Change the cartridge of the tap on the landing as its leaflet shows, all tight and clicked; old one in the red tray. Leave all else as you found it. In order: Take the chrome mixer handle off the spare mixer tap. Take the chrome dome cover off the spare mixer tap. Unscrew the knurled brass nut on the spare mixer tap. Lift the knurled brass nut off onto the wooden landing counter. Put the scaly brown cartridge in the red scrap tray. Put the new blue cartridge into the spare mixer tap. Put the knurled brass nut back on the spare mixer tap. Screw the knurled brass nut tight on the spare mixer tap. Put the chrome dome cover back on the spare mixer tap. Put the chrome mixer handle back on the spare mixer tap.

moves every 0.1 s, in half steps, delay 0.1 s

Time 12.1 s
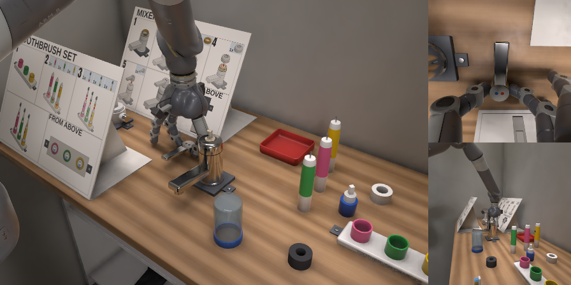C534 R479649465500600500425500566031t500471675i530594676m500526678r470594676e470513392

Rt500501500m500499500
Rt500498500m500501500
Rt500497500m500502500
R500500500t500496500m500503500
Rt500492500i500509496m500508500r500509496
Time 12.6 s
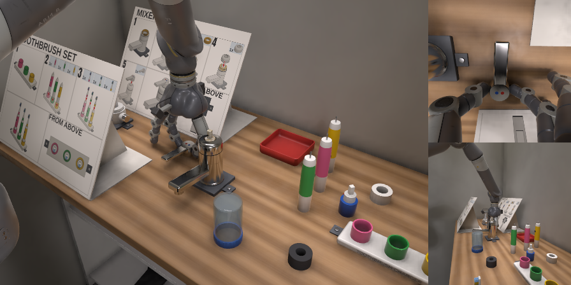C534 R479649465500600500425500566037t500468676i530594676m500529678r470594676e470513392

Ri500519490r500519490
Ri500518490r500518490
Rt500498500i500516490r500516490
Ri500513491r500513491
Ri500510492r500510492
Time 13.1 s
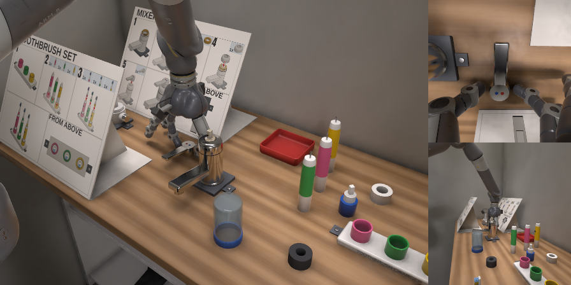C534 R479649465500600500425500566051t500462676i530616664m500536678r470616664e470513392

Ri500506495r500506495
Ri500503497r500503497
hold
hold
R500476500i500504496r500504496
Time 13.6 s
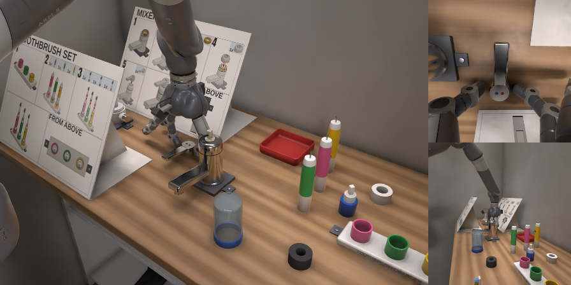C534 R479649465500600500425500566051t500462676i530621660m500536678r470621660e470513392

R500452500i500505496r500505496
R500442500
R499448498i500503497r500503497
R500468500
hold
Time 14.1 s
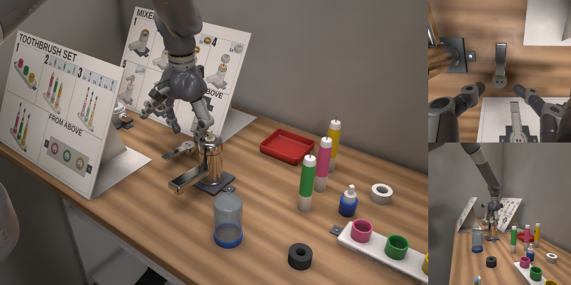C534 R479637465500600501425500566051t500462676i530625657m500536678r470625657e468506389

hold
R500500500
Ri500500501m500501500r500499501
Rt500492503i500495504m500508502r500495504
Rt500474506i500484512m500525504r500484512
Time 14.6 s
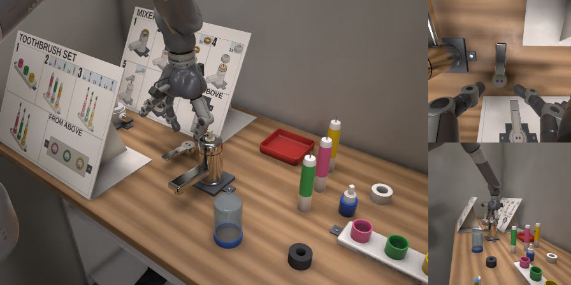C534 R479637465500600500425500566052t500461676i530625656m500537678r470625657e467506389

Rt500458503i500479515m500542502r500474517
Rt500455497i500477513m500542498r500472516
Rt500469495i500488506m500525496
Ri500496501m500514496r500490505
Rt500492497i500503497
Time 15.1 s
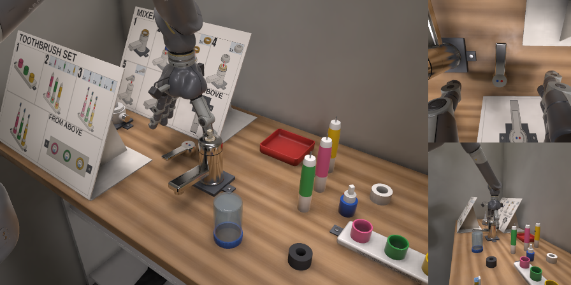C534 R479637465500600500425500566149t500412678i530590680m500585680r470593677e467506389

Ri500505496
R500494500500502500500t500501499i500497497m500496500r500495500
R500462500500516500500t500511499i500490497m500488500r500488500
R500426500500532500500t500512500m500488500r500489500e483460480
R500406500500540500500t500510499i500494497m500490499r500489499
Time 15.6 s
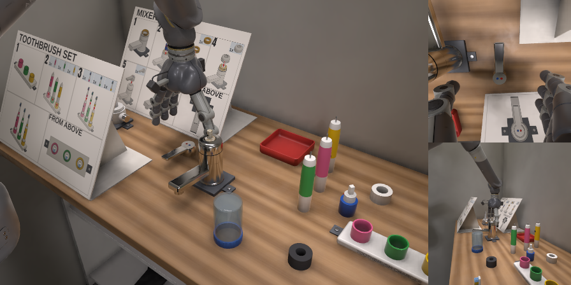C534 R479631465500600500431500572141t500416676i530580680m500581679r470582679e466503388

R499402498498542501500t500507499i500490499m500489499r500489499
R500400500498542501500t500507500i500488500m500489500r500489500
R500400500498542501500t500507500i500488500m500488500r500488500
R500398500498544501500t500507500i500488500m500487500r500487500
R502398499498544501500t500508500i500488500m500488500r500488500
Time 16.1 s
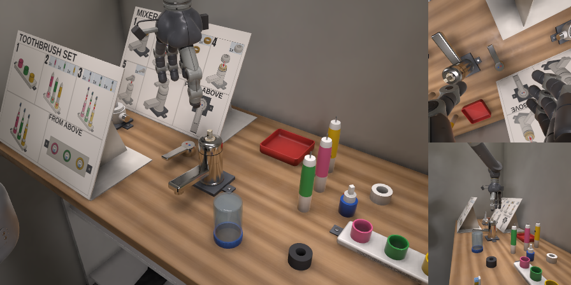C534 R479603465500600501465499594112t500427676i530565678m500563678r470564678e458489381

R503402492500542500500t500508500i500488500m500488500r500488500
R509406479499542498500t500509500i500488500m500488500r500487500e472464471
R522424455498544501500t500510500i500489500m500495500r500495500
R536448432498544501500t500511500i500495500m500495500r500495500
R543478415498542501500t500511500i500496500r500496500
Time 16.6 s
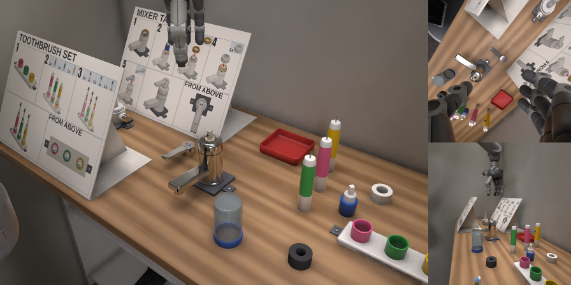C534 R483579458500600501507499600085t500439676i530547678m500548678r470548678e449478372

R543502412498542501500t500511500m500497500
R540532421498544501500t500499500i500499500m500499500r500499500
R533558437500544500500t500507500i500495500m500495500r500495500
R521582460500544500500t500503500i500499500m500499500r500499500
R508596482498544501500t500504500
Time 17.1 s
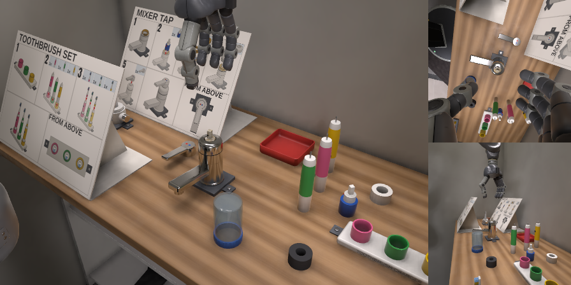C534 R493586437500600501548499588071t500449676i530543678m500543678r470543678e446472362

R502602496497542500500t500505499i500499500m500499500r500499500
R500602500499540498500t500503500i500501500m500501500r500501500
R497596500502532499500
R498588501502520499500
R500572500e528530521
